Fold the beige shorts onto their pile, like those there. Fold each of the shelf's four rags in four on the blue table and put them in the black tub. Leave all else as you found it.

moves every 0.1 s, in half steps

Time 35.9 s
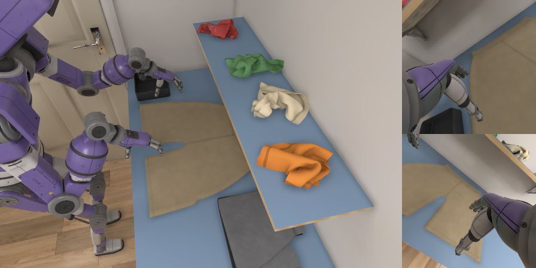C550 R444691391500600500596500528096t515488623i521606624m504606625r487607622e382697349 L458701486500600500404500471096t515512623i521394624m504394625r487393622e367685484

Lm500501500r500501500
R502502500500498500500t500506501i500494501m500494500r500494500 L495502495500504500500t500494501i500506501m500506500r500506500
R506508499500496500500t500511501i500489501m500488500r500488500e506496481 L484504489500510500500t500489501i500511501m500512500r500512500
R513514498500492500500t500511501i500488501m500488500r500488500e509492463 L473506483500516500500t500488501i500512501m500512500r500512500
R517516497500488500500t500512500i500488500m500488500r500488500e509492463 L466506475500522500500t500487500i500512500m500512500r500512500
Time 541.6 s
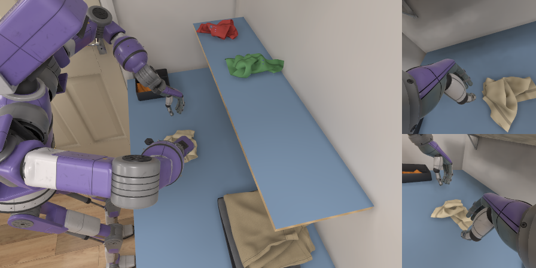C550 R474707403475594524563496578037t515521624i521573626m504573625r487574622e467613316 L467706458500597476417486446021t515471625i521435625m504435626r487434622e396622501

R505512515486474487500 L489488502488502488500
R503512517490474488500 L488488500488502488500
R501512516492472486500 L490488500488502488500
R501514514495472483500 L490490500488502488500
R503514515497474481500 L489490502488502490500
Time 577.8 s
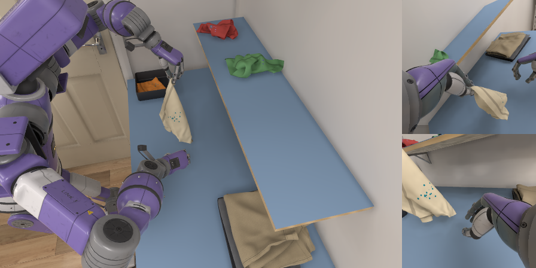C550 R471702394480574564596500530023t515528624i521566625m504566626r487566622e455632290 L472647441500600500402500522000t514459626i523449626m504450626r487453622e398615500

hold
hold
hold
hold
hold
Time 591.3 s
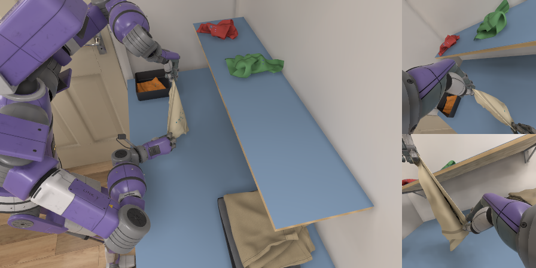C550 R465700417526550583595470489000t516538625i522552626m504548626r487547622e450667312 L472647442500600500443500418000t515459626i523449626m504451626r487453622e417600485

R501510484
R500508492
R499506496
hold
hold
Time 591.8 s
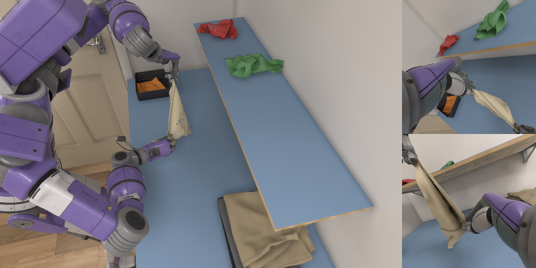C550 R465700415525550583595470489000t517538625i522552626m504548626r487547622e449666310 L472648442500600500443500418000t515459626i523449626m504451626r487453622e417600485

hold
hold
hold
hold
hold
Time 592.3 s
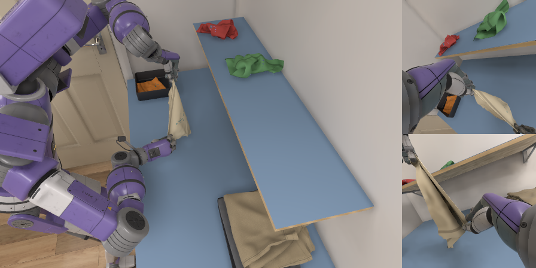C550 R465700415525550583595470489000t517538625i522552626m504548626r487547622e449666310 L472648442500600500443500418000t515459626i523449626m504451626r487453622e417600485

hold
hold
hold
hold
hold
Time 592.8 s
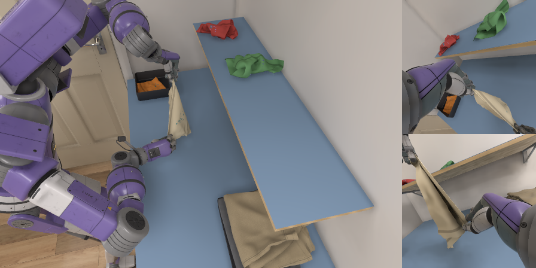C550 R465700415525550583595470489000t517538625i522552626m504548626r487547622e449666310 L472648442500600500443500418000t515459626i523449626m504451626r487453622e417600485

hold
hold
hold
hold
hold
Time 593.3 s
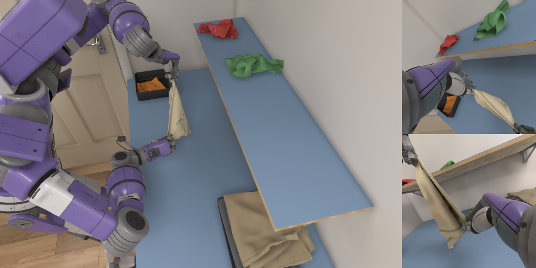C550 R465700415525550583595470489000t517538625i522552626m504548626r487547622e449666310 L472648442500600500443500418000t515459626i523449626m504451626r487453622e417600485

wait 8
Rt499507498
Ri498494498
Rt498506498m500498499
hold
hold
R500506498
R500508498
R499510496t498505499i500494498
hold
R499510496e487512493
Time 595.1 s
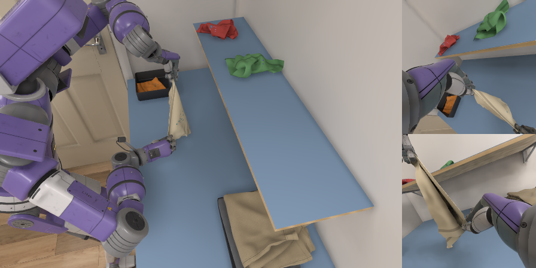C550 R465701415525550583595470489000t518537625i522553626m504548626r487547622e449666309 L472648442500600500443500418000t515459626i523449626m504451626r487453622e417600485

R499512496e483514491 L502494502
R499514494e489510494
R499510496
hold
R498508498
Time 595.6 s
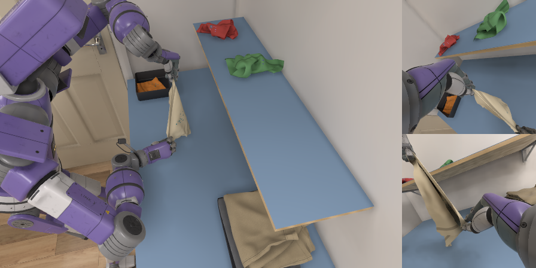C550 R465702414526550583595470489000t517537626i522552626m504547625r487547622e447668308 L472647442500600500443500418000t515459626i523449626m504451626r487453622e417600485

R498510498
R499510496
hold
R498506498
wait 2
R498508498
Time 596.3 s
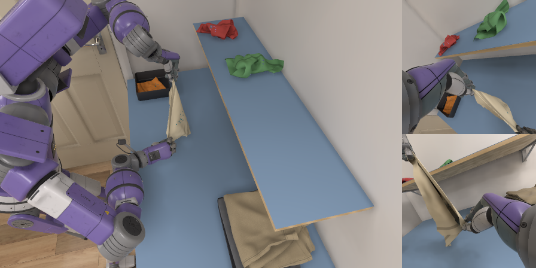C550 R464703414526550583595470489000t517537626i522552626m504547625r487547622e446669308 L472648442500600500443500418000t515459626i523449626m504451626r487453622e417600485

hold
R499510496
R499512496
R497514495
R497512495
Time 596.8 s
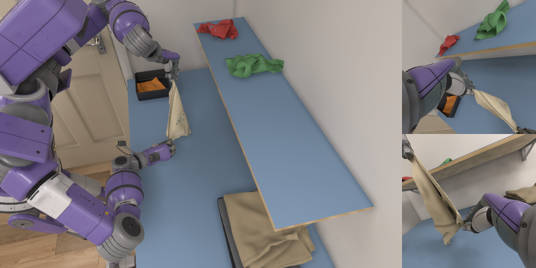C550 R464705413525550583595470489000t516538625i522551626m504546625r487547622e446669307 L472647442500600500443500418000t515459626i523449626m504451626r487453622e417600485

R499510496
R499510496
R499510496
hold
hold
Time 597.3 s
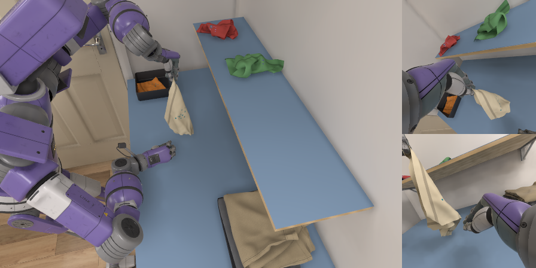C550 R464706412525550583595470489000t515539625i522549625m504546625r487547622e445670307 L472647443500600500443500418000t515459626i523449626m504451626r487453622e417600485

hold
Rt500503499i499502500m500504500r500504500
hold
Ri500501500
Rt500504499
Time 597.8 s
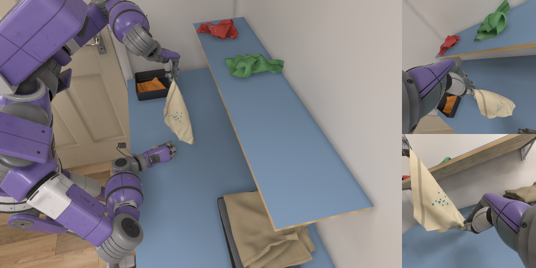C550 R464706412525550583595470489000t515539625i521549625m504550625r487551622e445670307 L472647442500600500443500418000t515459626i523449626m504451626r487453622e417600485

hold
hold
hold
hold
hold
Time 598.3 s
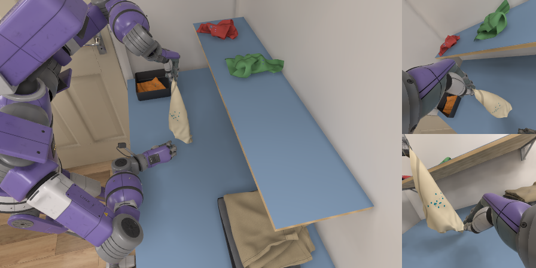C550 R464706412525550583595470489000t514539625i521549625m504550625r487551622e445670307 L472647442500600500443500418000t515459626i523449626m504451626r487453622e417600485

hold
hold
hold
hold
hold
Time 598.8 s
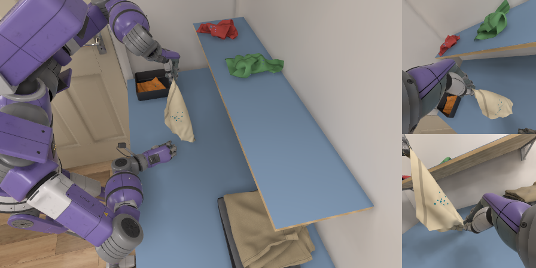C550 R464706412525550583595470489000t514539625i521549625m504550625r487551622e445670307 L472647442500600500443500418000t515459626i523449626m504451626r487453622e417600485

hold
hold
hold
hold
hold
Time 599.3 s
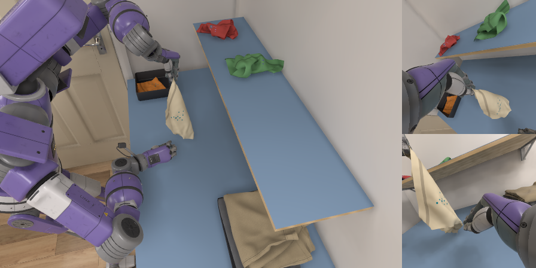C550 R464706412525550583595470489000t514539625i521549625m504550625r487551622e445670307 L472647442500600500443500418000t515459626i523449626m504451626r487453622e417600485

hold
hold
hold
hold
hold
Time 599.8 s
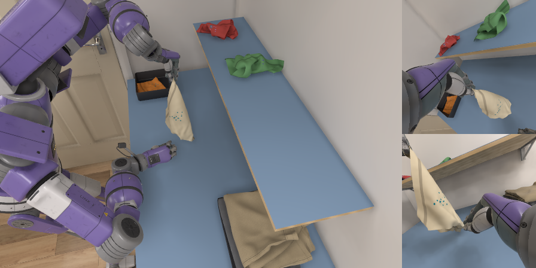C550 R464706412525550583595470489000t514539625i521549625m504550625r487551622e445670307 L472647442500600500443500418000t515459626i523449626m504451626r487453622e417600485

hold
hold
hold
hold
hold
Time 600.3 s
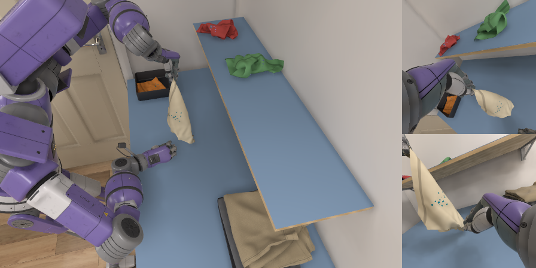C550 R464706412525550583595470489000t514539625i521549625m504550625r487551622e445670307 L472647442500600500443500418000t515459626i523449626m504451626r487453622e417600485

hold
hold
hold
hold
hold
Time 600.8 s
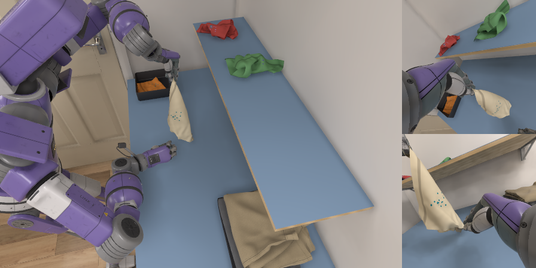C550 R464706412525550583595470489000t514539625i521549625m504550625r487551622e445670307 L472647442500600500443500418000t515459626i523449626m504451626r487453622e417600485

hold
hold
Rt501503499i500502500
hold
hold
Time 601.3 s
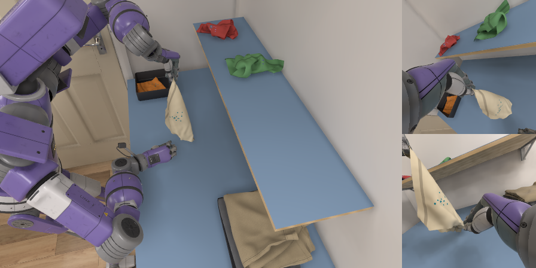C550 R464706412525550583595470489000t515539625i521549625m504550625r487551622e445670307 L472647442500600500443500418000t515459626i523449626m504451626r487453622e417600485

hold
hold
hold
hold
hold
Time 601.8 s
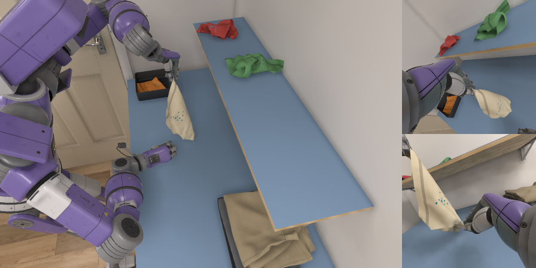C550 R464706412525550583595470489000t515539625i521549625m504550625r487551622e445670307 L472647442500600500443500418000t515459626i523449626m504451626r487453622e417600485

hold
hold
hold
hold
hold
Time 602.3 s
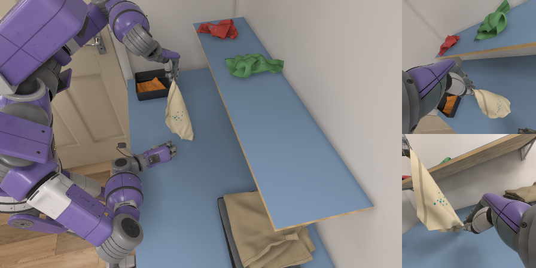C550 R464706412525550583595470489000t515539625i521549625m504550625r487551622e445670307 L472647442500600500443500418000t515459626i523449626m504451626r487453622e417600485

hold
hold
hold
hold
hold
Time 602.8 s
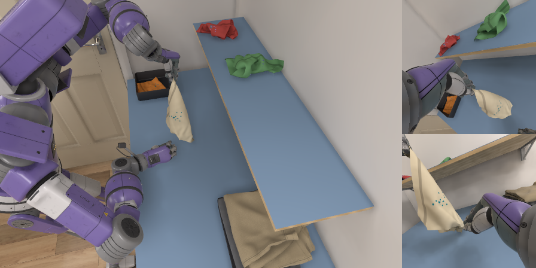C550 R464706412525550583595470489000t515539625i521549625m504550625r487551622e445670307 L472647442500600500443500418000t515459626i523449626m504451626r487453622e417600485

hold
hold
hold
hold
hold
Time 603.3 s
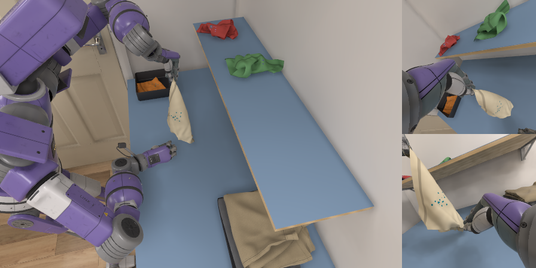C550 R464706412525550583595470489000t515539625i521549625m504550625r487551622e445670307 L472647442500600500443500418000t515459626i523449626m504451626r487453622e417600485

hold
hold
hold
hold
hold
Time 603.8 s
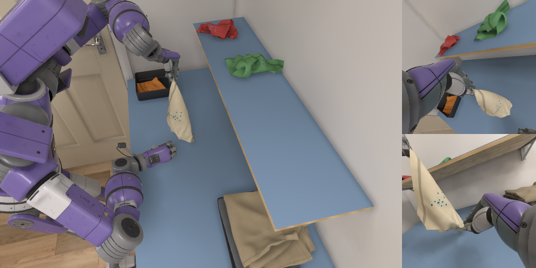C550 R464706412525550583595470489000t515539625i521549625m504550625r487551622e445670307 L472647442500600500443500418000t515459626i523449626m504451626r487453622e417600485

hold
hold
hold
hold
hold
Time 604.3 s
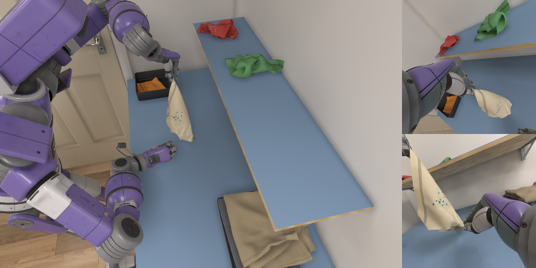C550 R464706412525550583595470489000t515539625i521549625m504550625r487551622e445670307 L472647442500600500443500418000t515459626i523449626m504451626r487453622e417600485

hold
hold
hold
hold
hold
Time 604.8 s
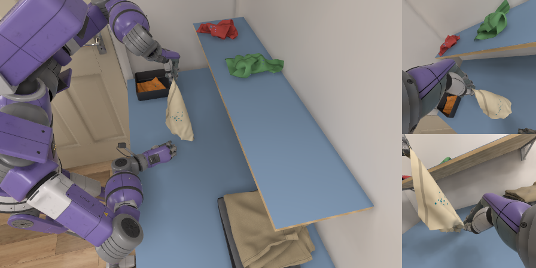C550 R464706412525550583595470489000t515539625i521549625m504550625r487551622e445670307 L472647442500600500443500418000t515459626i523449626m504451626r487453622e417600485

hold
hold
hold
Rt500503499
hold
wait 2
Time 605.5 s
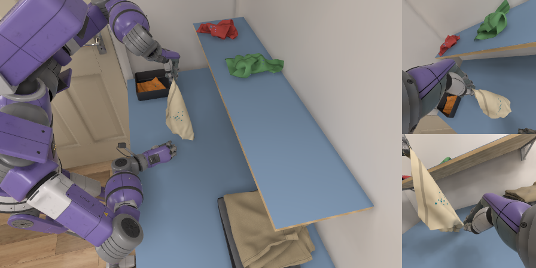C550 R464706412525550583595470489000t514538625i521549625m504550625r487551622e445670307 L472647442500600500443500418000t515459626i523449626m504451626r487453622e417600485

Rt501504499
hold
hold
hold
hold
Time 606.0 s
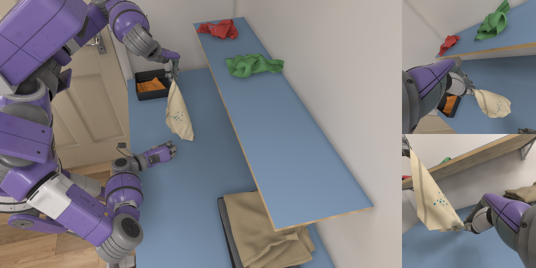C550 R464706412525550583595470489000t514539625i521549625m504550625r487551622e445670307 L472647442500600500443500418000t515459626i523449626m504451626r487453622e417600485

hold
hold
hold
hold
hold
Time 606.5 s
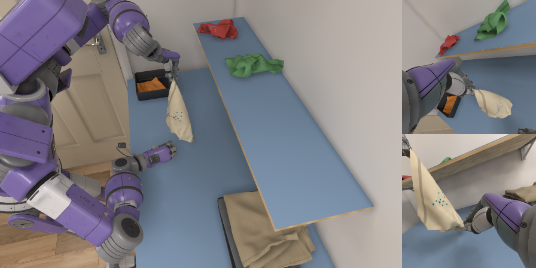C550 R464706412525550583595470489000t514539625i521549625m504550625r487551622e445670307 L472647442500600500443500418000t515459626i523449626m504451626r487453622e417600485

hold
hold
hold
hold
hold
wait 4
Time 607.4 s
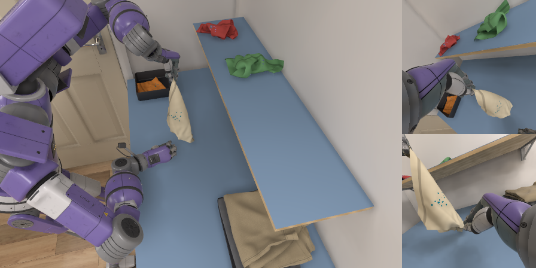C550 R464706412525550583595470489000t514539625i521549625m504550625r487551622e445670307 L472647442500600500443500418000t515459626i523449626m504451626r487453622e417600485

hold
hold
Rt500503499
hold
hold
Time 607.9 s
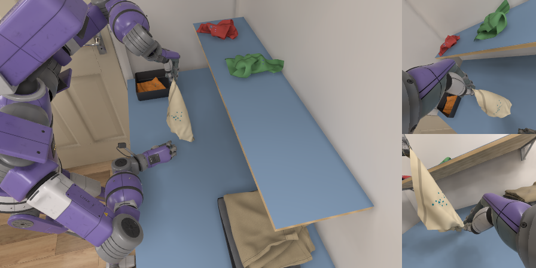C550 R464706412525550583595470489000t514539625i521549625m504550625r487551622e445670307 L472647442500600500443500418000t515459626i523449626m504451626r487453622e417600485

hold
hold
Rt501504499
hold
hold
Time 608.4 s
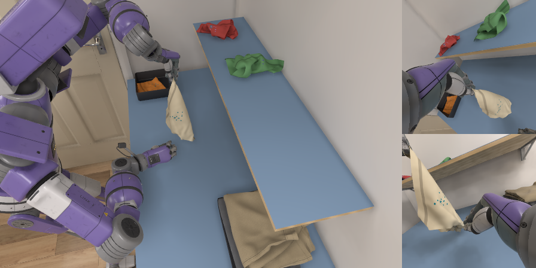C550 R464706412525550583595470489000t514539625i521549625m504550625r487551622e445670307 L472647442500600500443500418000t515459626i523449626m504451626r487453622e417600485

hold
hold
hold
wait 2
R500500498t501503499i500503501 L500500500500504500500e494488501
R501500496t500498500i501508501m500506501r500505500 L500500500500510500500e487484506
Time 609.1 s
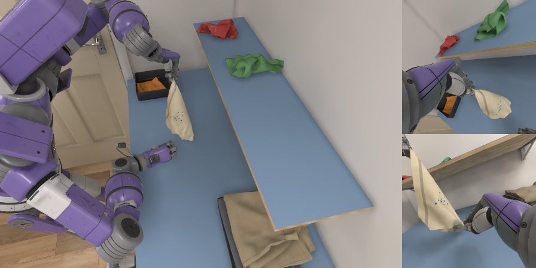C550 R464706412525550583595470489000t514539625i521549625m504550625r487551622e445669307 L472647442500600500442500419000t515459626i523449626m504451626r487453622e417599486

R503498494500500502500t500491500i501514502m500512501r500511500 L500500498500518500500e484486507
R503498494500498502500t500488500i501515501m500513500r501509499 L500500498502522500500
R503496493500498502500i500514501m500510500r500511500 L500498498502524500500
R504498491499498504500t501496500i499507498 L500502500502526500500
R503496493 L500500500500528500500e479498512
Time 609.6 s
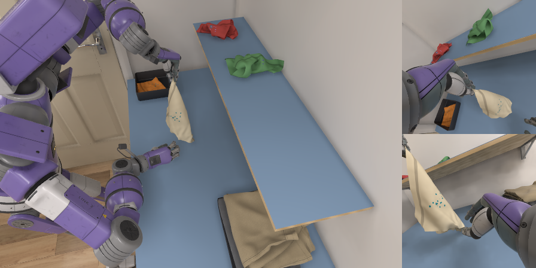C550 R465706410523551583596473490022t514528625i521565627m504565626r488565622e445668304 L472647442500600502427501432000t515459626i523449626m504451626r487453622e413598488

R503496493500498502500r500501500e494498487 L498500498500528500500
R503496493e491502484 L498498498500526500500
R503498493499500504500e493502484 L500500498502526500500e485518515
R503498493499500504500 L500500498502528500500
R503496493500498502500 L500500500500528500500
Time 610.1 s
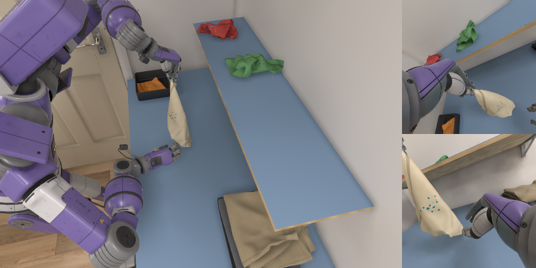C550 R465705408521552583596475491022t515528625i521566626m504566626r487566622e444667301 L472647442500600503411501454000t515459626i523449626m504450626r487453622e408600492

R505496493502498502500 L500500500500526500500
R505498493 L500500498502526500500
R503498493500498502500 L500500498502528500500
R503496493499498504500 L500500498502528500500
R503498494 L500500500500526500500
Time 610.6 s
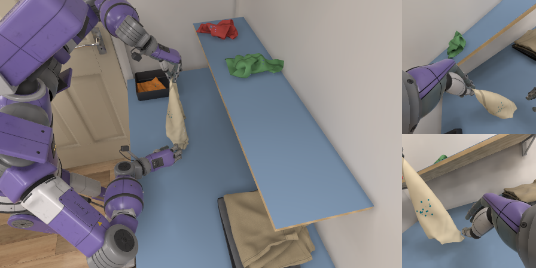C550 R466704406518552583597478493022t515528625i521566626m504566626r487566622e444665298 L472647441500600505402501478000t514459626i523449626m504450626r487453622e403603496

R505498495500498502500 L500500500500526500500
R503498494500498502500 L498500498502528500500
R503498494499498504500 L498500498502528500500
R503498494 L500500498500528500500
R505496495500498502500e494498491 L500500500500528500500
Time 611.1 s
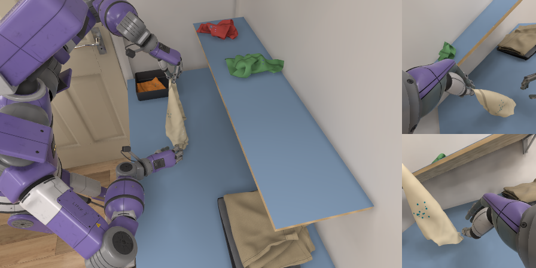C550 R467704405516553583598480494022t515528625i521566626m504566626r487566622e444663296 L472647441501600505400501504000t514459626i523450626m504450626r487453622e399605498

R503498496e490502490 L500500500502526500500
R503498496499500504500e492502490 L500500500502526500500
R503498496501498504500 L500500500500526500500
R503498496 L498500500500528500500
R505498495500498502500 L498500498502528500500
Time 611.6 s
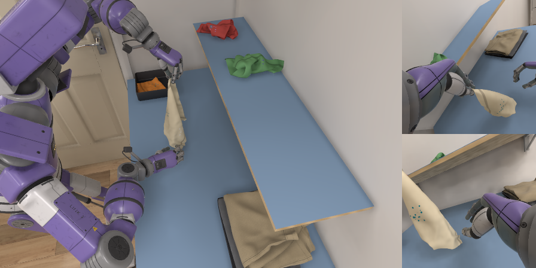C550 R468703404513553584598482496022t515528625i521566626m504566626r487566622e443663293 L472647441503600506405501530000t514458626i523450626m504450626r487453622e396607500

R505498497 L500500498502526498500e493500505
R505498497500498502500 L500500500500526498500
R505498497500498502500 L498500500500528498500
R502500498500498502500 L498500500500528498500
R502498498500498502500 L498500500500528498500
